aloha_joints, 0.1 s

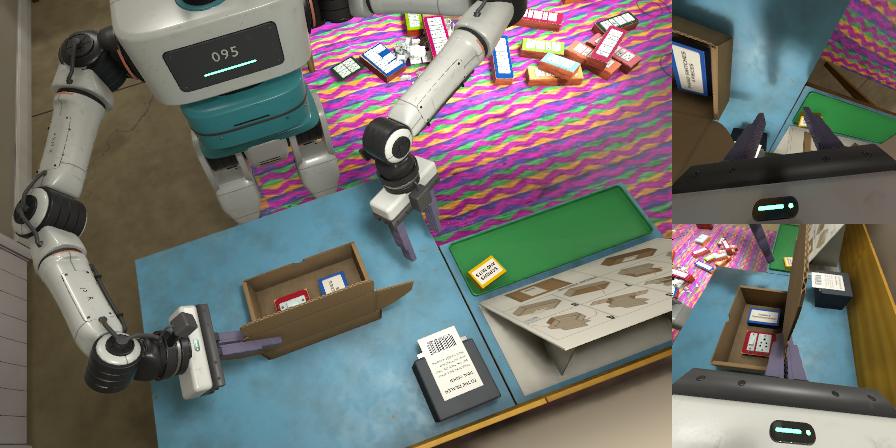R joints 80 25 -70 51 -65 81 -68, 605 -76 163, -5 70 -72, 100 3 -4, 2. L joints 110 46 -115 112 -103 77 97, 503 252 123, 32 18 -93, -50 87 0, 71. Torso joints 340. Base. Camera 811 48 917, -45 6 -89, 30 95 -9
[1.921, 0.809, -2.004, 1.961, -1.796, 1.347, 1.690, 0.55, 1.398, 0.440, -1.226, 0.891, -1.135, 1.414, -1.194, 0.02, 0.340, 0.000, 0.000, 0.000]

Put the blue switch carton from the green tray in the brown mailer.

[1.898, 0.721, -2.010, 1.815, -1.751, 1.405, 1.885, 0.55, 1.394, 0.444, -1.227, 0.899, -1.140, 1.403, -1.199, 0.03, 0.341, 0.000, 0.000, 0.000]
